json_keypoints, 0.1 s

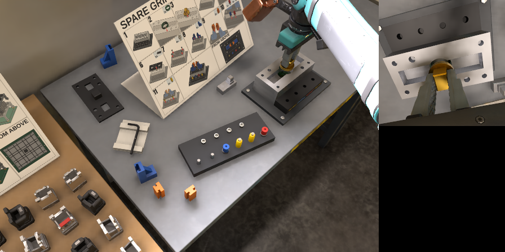R 598 -521 109, 0 0 -100, 22 97 1, 17. Camera 428 200 823, 32 -44 -84, -81 -59 0
{"arm": {"points": [597.9, -521.4, 229.3, 594.1, -539.1, 109.2, 602.5, -502.6, 109.4]}}

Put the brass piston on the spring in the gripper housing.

{"arm": {"points": [599.0, -523.9, 223.6, 596.2, -533.5, 103.6, 600.5, -514.0, 103.6]}}
